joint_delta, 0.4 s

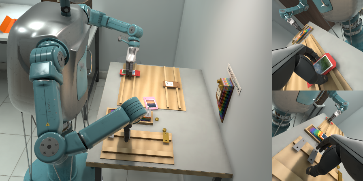R joints 23 53 -12 119 91 -90 -53, 367 -251 44, -1 0 -100, -3 100 1, 65, tips 15 7 125, 21 87 125, 4 87 125. L joints 16 68 -19 123 96 -71 -56, 338 263 18, 0 0 -100, -1 100 0, 55, tips 15 -12 124, 21 -82 125, 4 -83 125. Torso joints 273. Base. Camera 390 -1080 808, 0 83 -56, 100 5 7

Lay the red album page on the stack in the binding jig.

R500500500499500500500501t500500500i500500500m500500500 L592451464536472450597485t500496500i500502500m500501500
